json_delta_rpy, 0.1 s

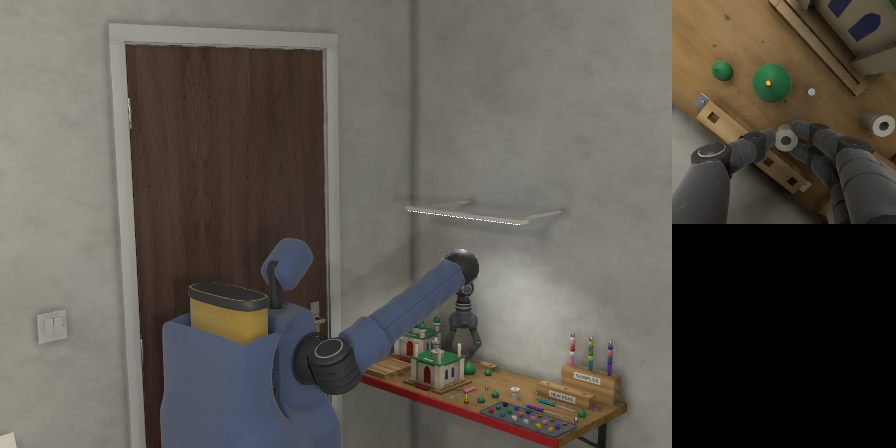R 950 -53 49, 0 0 -100, -60 80 0, 16, tips 0 -21 176, 15 18 178, -15 19 178. Base. Camera -1581 -1869 1049, 71 69 -16, 70 -72 -1

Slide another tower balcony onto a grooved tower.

{"arm": {"position": {"x": 0.2, "y": 0.0, "z": 2.7}, "grip": 0.01}}
